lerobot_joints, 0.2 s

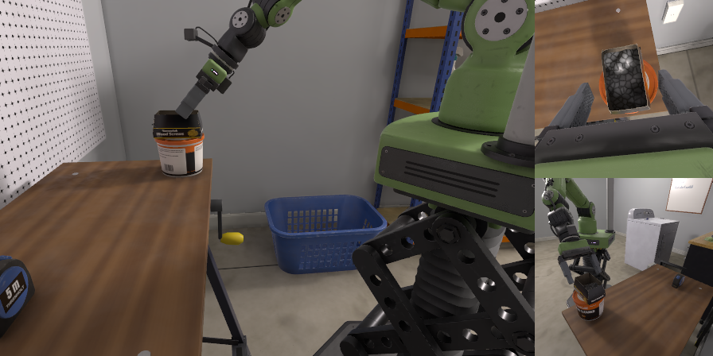R joints 2 56 23 87 -9 9 138, 569 227 160, 40 51 -76, 79 -61 0, 94. Torso joints 221. Camera -93 632 294, 64 -66 -38, -71 -70 2
{"j1.pos": 1.6, "j2.pos": 55.7, "j3.pos": 23.3, "j4.pos": 86.6, "j5.pos": -8.7, "j6.pos": 9.4, "j7.pos": 138.3, "grip.pos": 100, "t1.pos": 220.8}

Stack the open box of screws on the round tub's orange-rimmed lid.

{"j1.pos": 4.5, "j2.pos": 49.6, "j3.pos": 24.2, "j4.pos": 90.9, "j5.pos": -9.6, "j6.pos": 11.7, "j7.pos": 139.0, "grip.pos": 100, "t1.pos": 220.9}
